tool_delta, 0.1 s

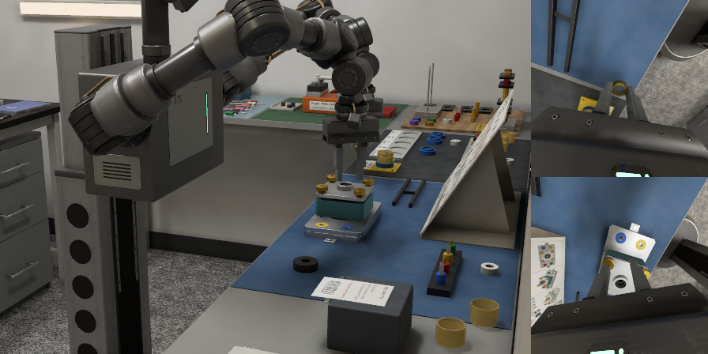R 177 431 1525, 0 100 0, -98 0 -19, 35. L 249 460 1922, 0 100 0, -98 0 17, 25. Base. Camera 566, 0 28 96, 100 0 0

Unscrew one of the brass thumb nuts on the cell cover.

R502519499500500457500 L500500500500500500497 B500500500
